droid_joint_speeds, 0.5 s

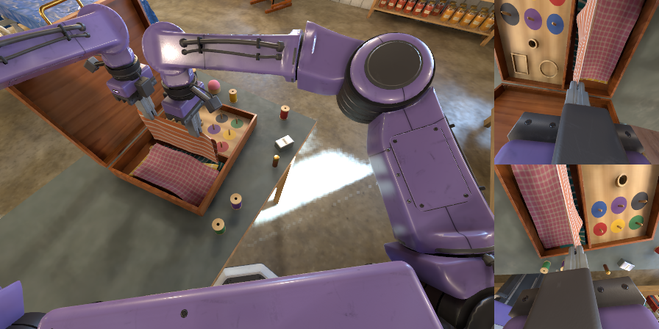R joints 115 -1 73 70 -29 -100 38, 497 83 179, 0 0 -100, 85 -53 0, 2. L joints 124 34 55 81 -30 -98 -56, 575 210 180, -1 -1 -100, -85 52 0, 2. Torso joints 680. Base. Camera 119 -9 583, 53 -6 -84, -12 -99 0

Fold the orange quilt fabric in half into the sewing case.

[-0.01, -0.06, -0.07, 0.19, -0.20, 0.19, 0.14, 0.97, 0.03, 0.26, -0.07, 0.39, -0.31, 0.31, 0.00, 0.97, -0.001, 0.000, 0.000, 0.000]
